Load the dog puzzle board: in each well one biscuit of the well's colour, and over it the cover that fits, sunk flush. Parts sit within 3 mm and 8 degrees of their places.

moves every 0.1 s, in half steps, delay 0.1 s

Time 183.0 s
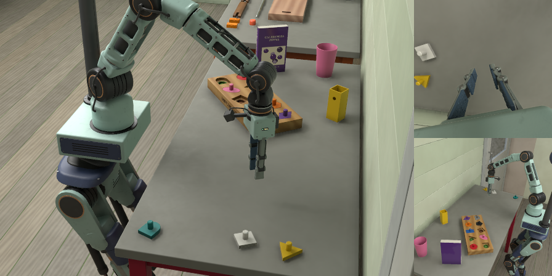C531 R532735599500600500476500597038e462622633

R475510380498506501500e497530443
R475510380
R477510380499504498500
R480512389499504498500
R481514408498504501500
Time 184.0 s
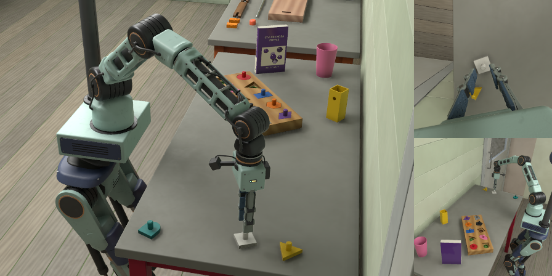C531 R523741553499600500482500598038e463639609

R500500500
R500502500
R500512500
R500524500
R502534499
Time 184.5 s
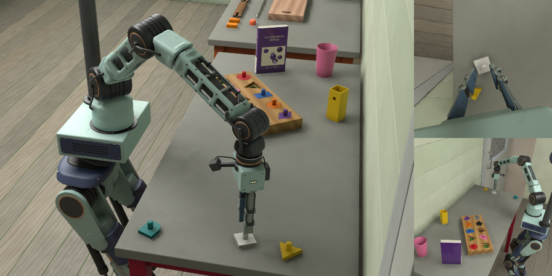C531 R523743553500600499482500598038e463639609

R502534499499500498488
R501528502
R500518500
R500510500
hold
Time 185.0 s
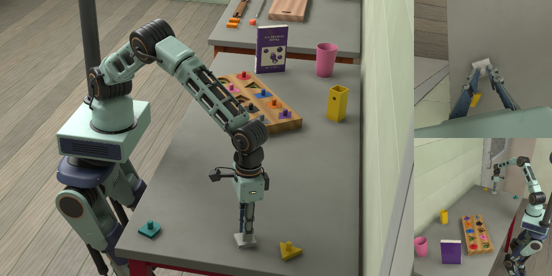C531 R523750553500600499482501598026e464642607

hold
R500500500500500500486
hold
hold
hold
hold
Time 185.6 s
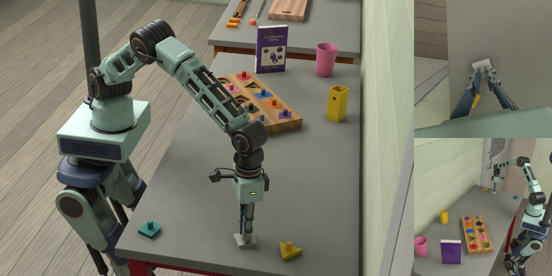C531 R523750553500600499482501598015e464642607

hold
R500482500500500500496
R501460502
R501430512
R500418529
R502432568500496500500
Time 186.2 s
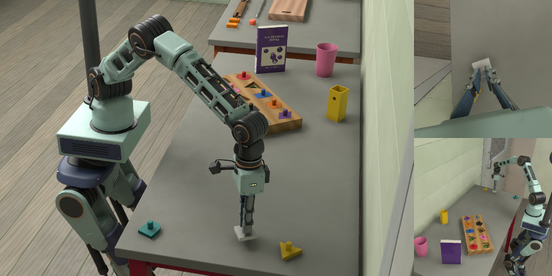C531 R523742554500600499482501598015e462638609

R503462603501494502500
R505484623501492502500
R503496626501492502500
R502500628502492501500
R504500628502490499500
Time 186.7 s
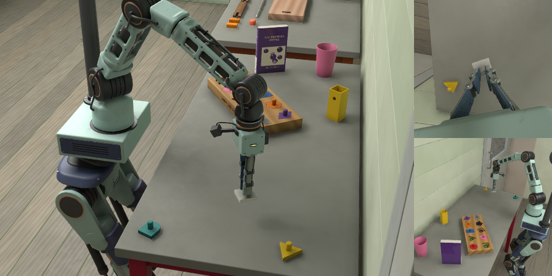C531 R524732581500600498477502597015e458624626

R504502628502490499500
R504500629502490501500
R504500628502490501500
R503500626501488502500
R505500625502488499500
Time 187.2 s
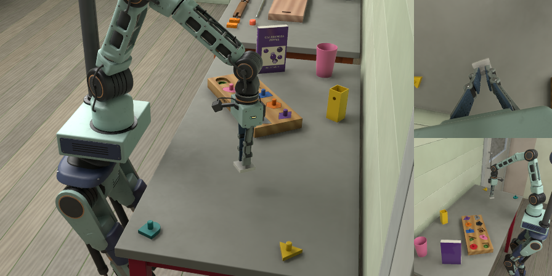C531 R525732616500600499468501595015e454616642

R505500625502488499500
R503500626502488499500
R504502628502488501500e503496526
R503500626501490502500e508500521
R503500624500490500500
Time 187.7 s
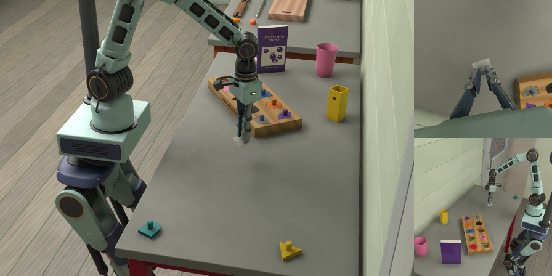C531 R527732651501600499457501590015e453613652

R505500625502488499500
R505500625502488499500
R505500625502490499500
R504500628502490499500
R503500626502490499500
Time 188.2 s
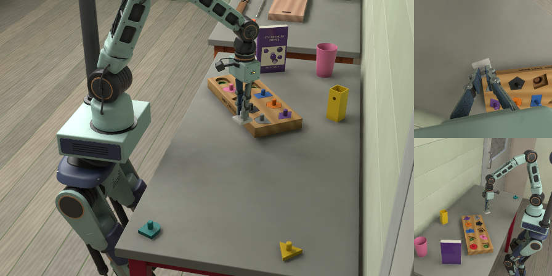C531 R528732686501600499448501585015e459615660

R504500628502490501500
R505500625502490499500
R505502625502492499500
R503508615502494499500
R505516600502494499500
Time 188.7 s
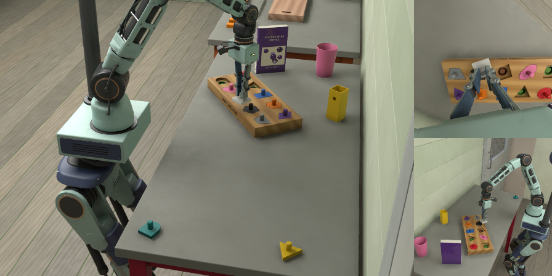C531 R529732721500600499441501581015e471620671

R503526565
R502532531
R500520508
hold
hold
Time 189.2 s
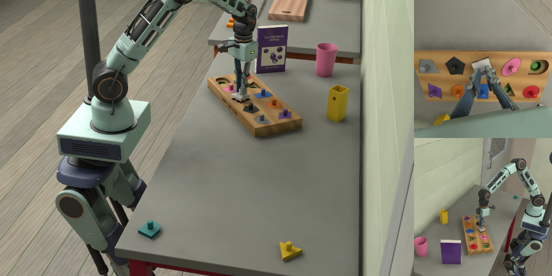C531 R530738736500600500439500579015e478627679

hold
hold
R500502500
R500506500500498500500
R500510500
R500510500
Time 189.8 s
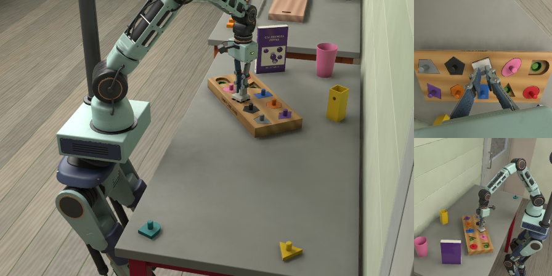C531 R530739736500600500438500579015e478627679

R500508500
R500508500
R500510500
R500510500
R500508500
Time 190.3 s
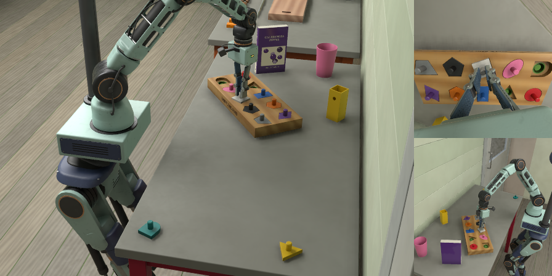C531 R530742736500600500438500578015e480628679

R500508500
R500506500
hold
R500502500
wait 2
R500502500500500500511
hold
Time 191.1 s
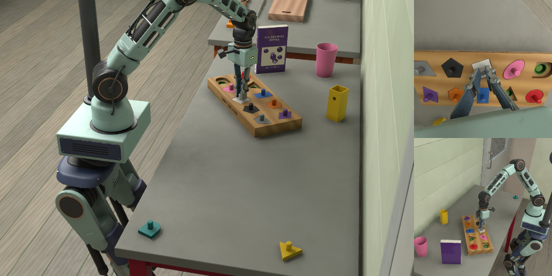C531 R530743736500600500438500578015e480628679

hold
hold
hold
hold
R500482500
R499460498
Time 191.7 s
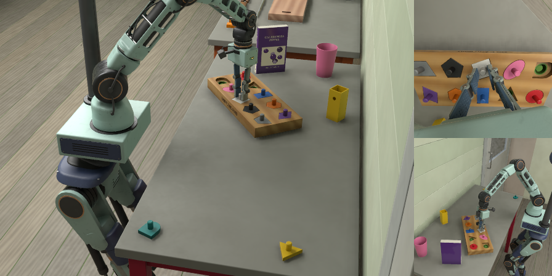C531 R530743736500600500438500578026e480628679

R494434485
R489422474498502501500
R490448480e463474494
Re474486518
R502502499e476490532
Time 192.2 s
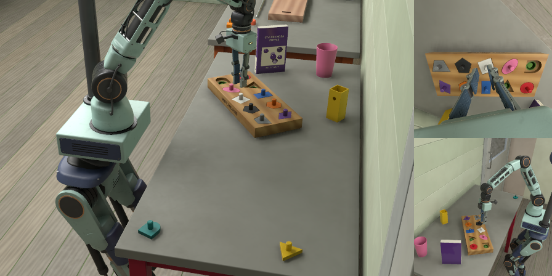C531 R528728732501600499439501579026e472622676

R502500499500500500500e476492534
Re477494529
R500500500e477494531
Re477496531
Re479498531
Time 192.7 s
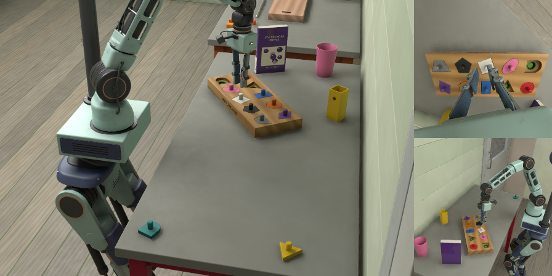C531 R528728732500600499439501579026e465619685

Re479498531
Re481500530
Re481502530
Re481502530
Re481502530
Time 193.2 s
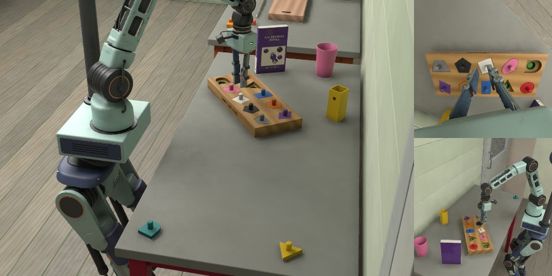C531 R528728732500600499439501579026e460619693

R492500477500502500512e475494513
R473496431500506500500e463476473
R458494393502510499500e455464442
R453500380500514500500
R453508382498514501500
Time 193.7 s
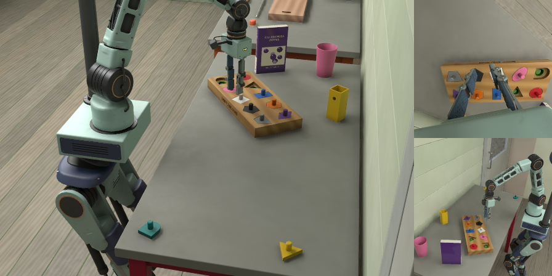C531 R522728715501600500443500582038e451615690

R454510384498514501500
R453508380499516502500
R453506380499516502500
R453508382498516501500
R453508380498518501500
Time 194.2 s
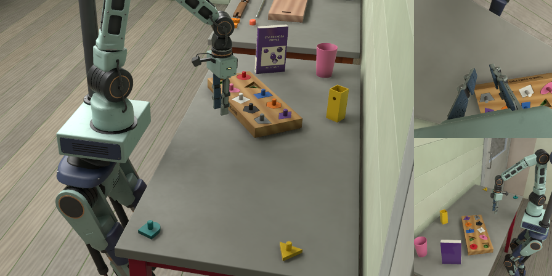C531 R509730683500600500456500590038e439609673

R461508380498518501500
R477508378498518501500
R484508376498518501500
R480508373498518501500
R469508374496518501500
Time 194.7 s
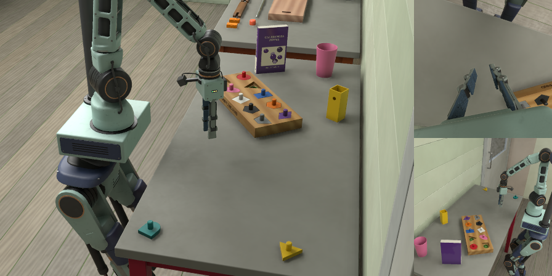C531 R500732650501600501472499596038e432608664

R459506381496518501500
R447506384498518501500
R436508387498518501500
R433508392496518501500
R435508391496518501500
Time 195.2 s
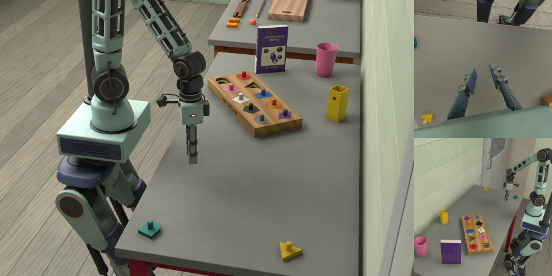C531 R485734618501600501489499599038e432608661

R444508389499516502500
R450508379499516502500
R454508378496514501500
R454508380496512501500e581532449
R456508384498512501500e572538437
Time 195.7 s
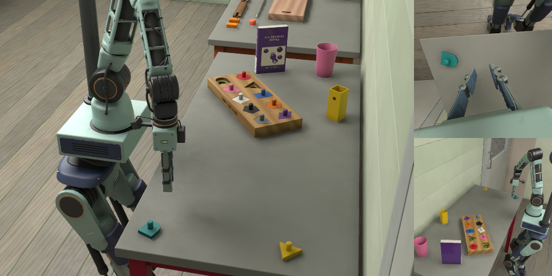C531 R470736587501600501503499600038e449611655

R459510389498510501500e555538429
R465514410496508501500
R478516444496506501500
R490514472
R497508488
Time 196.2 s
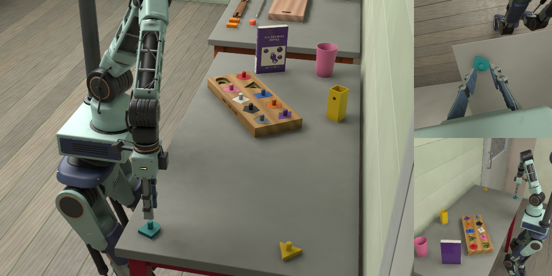C531 R460740564500600500511500599038e463621638

hold
hold
hold
hold
R502512499
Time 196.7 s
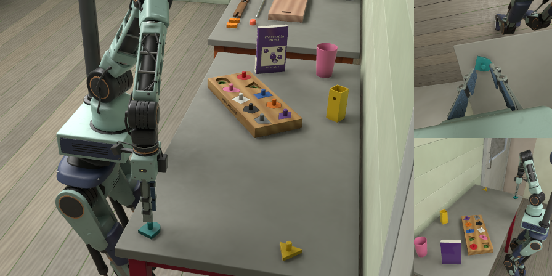C531 R460741563500600499511501599038e463621637

R501526502
R501534502
R500534500502500499488
R500528500
R500518500
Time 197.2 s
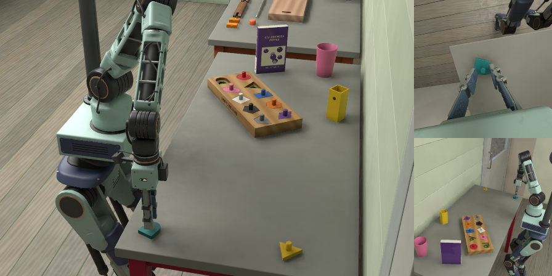C531 R460748564500600500511500599030e465624634

R500510500
hold
hold
R500500500498500501486
hold
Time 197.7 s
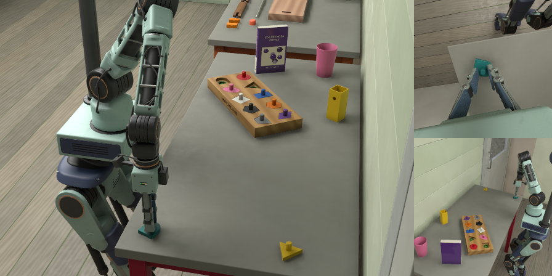C531 R460750563500600500511500599026e466625632

hold
hold
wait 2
R500500500502500499496
Re475490492
Re455482487
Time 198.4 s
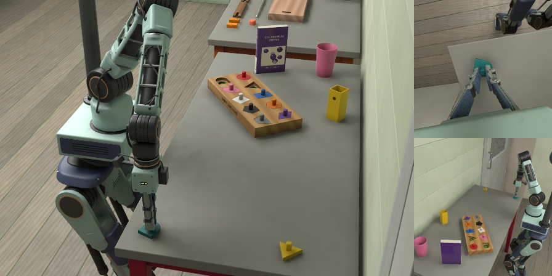C531 R460750563500600500511500599015e466625632

R498500501e455484487
R500500500500500500500e458486489
Re458488489
Re459490488
Re459490488
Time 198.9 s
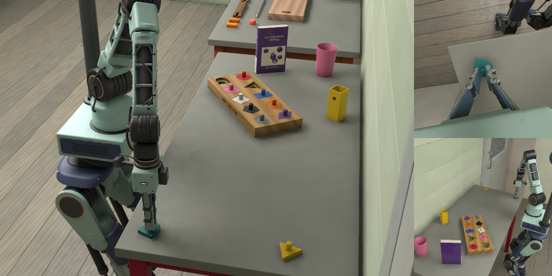C531 R460750563500600500511500599014e454621629

R500498500e461492488
Re464494489
R500492500e468494496
R500476500500500500500e478490510
R501454510
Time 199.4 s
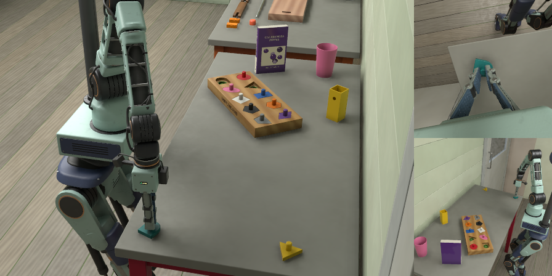C531 R460750563500600500511500599014e444619626

R507430527500498500500
R514432558500494500500
R523460591501492502500
R529486614502490501500
R530496623502488499500
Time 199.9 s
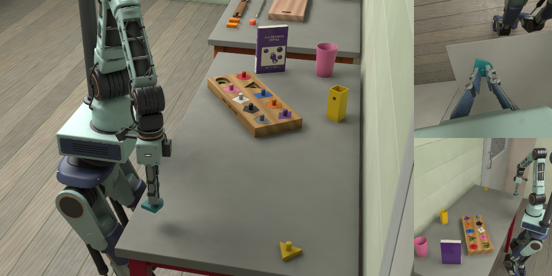C531 R463735575500600499508501600014e438612642

R533500620502486499500
R543502611502486499500
R559502602504484501500
R576500595504484501500
R584500595502484499500
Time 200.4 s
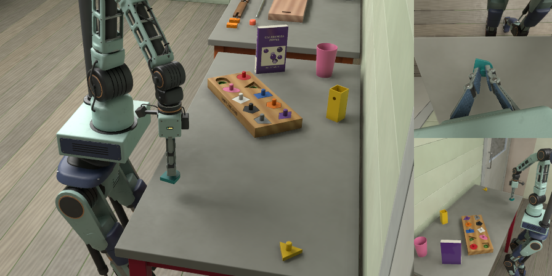C531 R475735607499600499495501600014e431608658

R579502599501482498500
R570500605501482498500
R559500610502482499500
R551500617502482499500
R539502620504482499500
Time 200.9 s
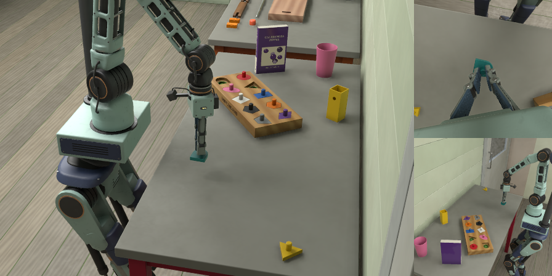C531 R495735634499600498479501598014e433608662

R530500624504480499500
R519500621502482499500
R508500626502482499500
R496502628504480499500
R484502625504480499500
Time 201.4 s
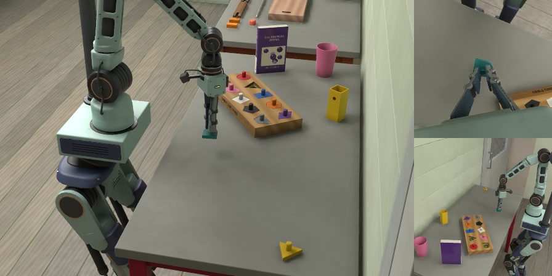C531 R502735668500600498462502592014e434608666

R474500623502482501500
R474500623502482501500
R487500620502482501500
R506500621502482501500e565510501
R521502621502482501500
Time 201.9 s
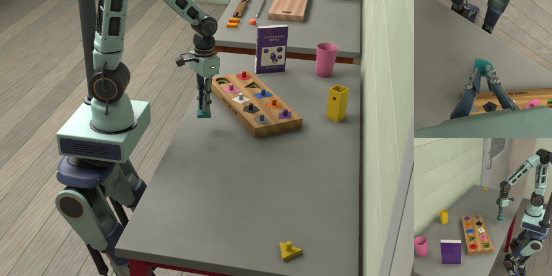C531 R497735701501600498446502584014e437609669

R532500624504482499500
R533500626502484499500
R530500624502484499500
R532502622502484499500
R532500622502486499500
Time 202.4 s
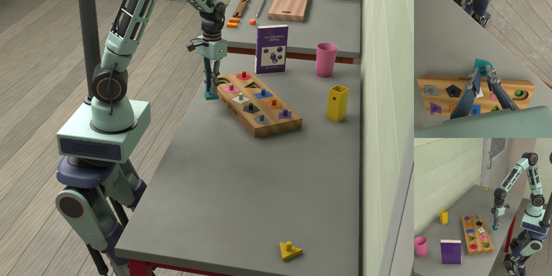C531 R504735734500600498433501574014e462616676

R531500620502488499500
R530502616502488499500
R527504607503488497500
R522508589503492497500
R514514558502496499500
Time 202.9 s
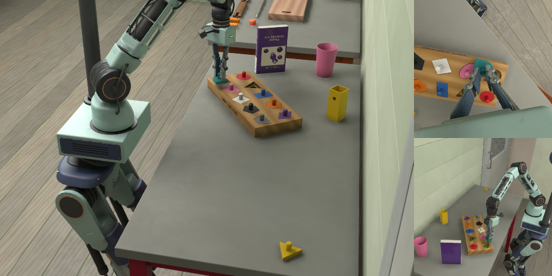C531 R512735767500600499425501566014e478631694

R508514531502498499500
R505508509
hold
hold
R500500500
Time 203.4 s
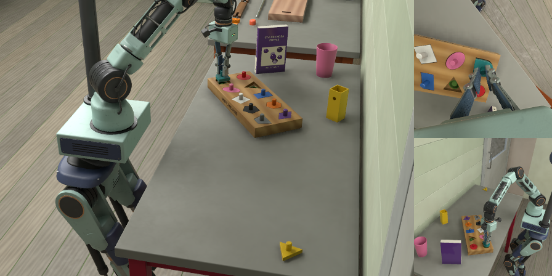C531 R514738775501600500423501564014e481636700

R501502502
R501506502500498500500
R502508501
R502510499
R500510500
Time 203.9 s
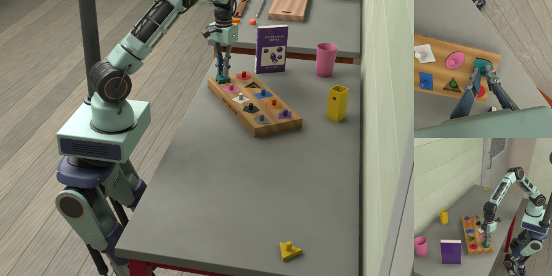C531 R515739775500600500423501564014e481637701

R500510500
R500508500
R500510500
R500510500
R500510500
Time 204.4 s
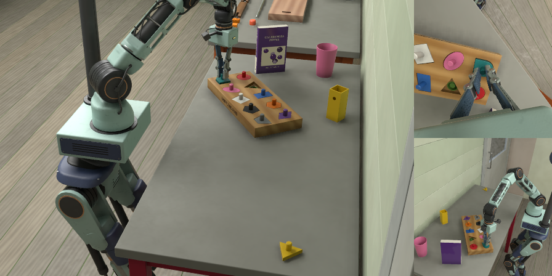C531 R515742775501600500423501564014e482638701

R500508500
hold
hold
R500502500500500500511
hold
